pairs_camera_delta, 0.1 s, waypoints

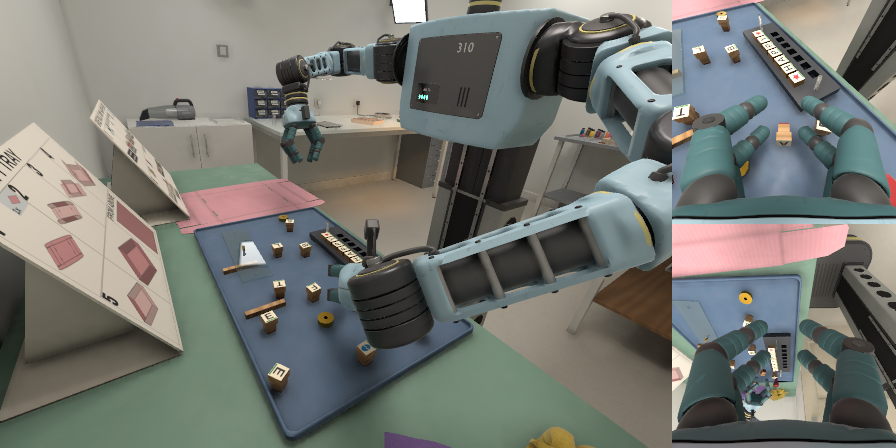R -86 -183 830, 12 98 16, 85 -19 49, 30, tips 19 -24 131, 19 23 131, -19 23 131, -19 -23 131. L 40 96 511, -5 10 99, 100 4 5, 32, tips 18 24 131, 19 -24 131, -19 -24 131, -19 24 131. Base. Camera 374, 6 -90 -44

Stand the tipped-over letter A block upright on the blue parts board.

R: position x=+0 y=+0 z=+0 rotation rx=-0.1 ry=+0.0 rz=-0.4 grip=+1 thumb thumb_x=+0 thumb_y=-1 thumb_z=+0 index index_x=+0 index_y=+0 index_z=+0 middle middle_x=+0 middle_y=+0 middle_z=+0 ring ring_x=+0 ring_y=+0 ring_z=+0 | L: position x=-1 y=+25 z=+12 grip=+2 thumb thumb_x=+0 thumb_y=+1 thumb_z=+0 index index_x=+0 index_y=-1 index_z=+0 middle middle_x=+0 middle_y=-1 middle_z=+0 ring ring_x=+0 ring_y=+1 ring_z=+0 | base forward=+0 left=+0 turn_left=+0.0
